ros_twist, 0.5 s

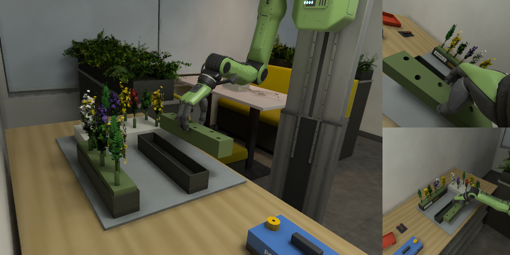R 479 -206 137, 4 0 -100, 99 -16 4, 51, tips 15 11 125, 23 78 125, 6 77 125, -10 42 56. Base. Camera 1159 344 439, -73 -60 -33, -65 76 6

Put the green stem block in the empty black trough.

twist: {linear: {x: 0.146, y: -0.031, z: 0.012}, angular: {x: 0.00, y: -0.17, z: -0.06}}
gripper: {position: 0.037}
thumb: {thumb_x: 0.000, thumb_y: 0.000, thumb_z: 0.000}
index: {index_x: 0.000, index_y: 0.000, index_z: 0.000}
middle: {middle_x: 0.000, middle_y: 0.000, middle_z: 0.000}
ring: {ring_x: 0.000, ring_y: 0.000, ring_z: 0.000}
cmd_vel: {linear: {x: 0.000, y: 0.000}, angular: {z: 0.000}}
